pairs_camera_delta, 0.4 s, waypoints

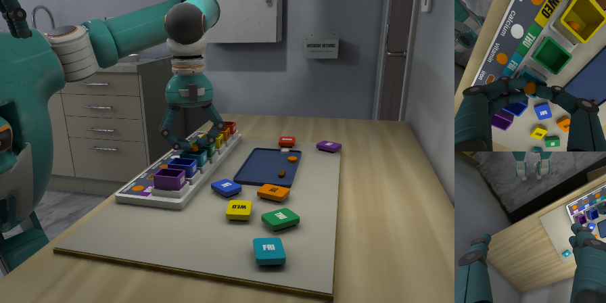R -320 -143 445, 3 94 33, 68 -26 69, 126, tips 0 -75 146, 12 74 147, -12 74 147. L -68 -6 757, 3 95 33, 96 -11 25, 12, tips 0 16 129, 12 -13 130, -12 -14 130. Base. Camera 310, -3 -94 -33

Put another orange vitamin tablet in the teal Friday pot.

L: position x=+1 y=+1 z=-1 rotation rx=+0.0 ry=+0.0 rz=+0.1 grip=+2 thumb thumb_x=+0 thumb_y=+2 thumb_z=+0 index index_x=+0 index_y=-2 index_z=+0 middle middle_x=+0 middle_y=-2 middle_z=+0
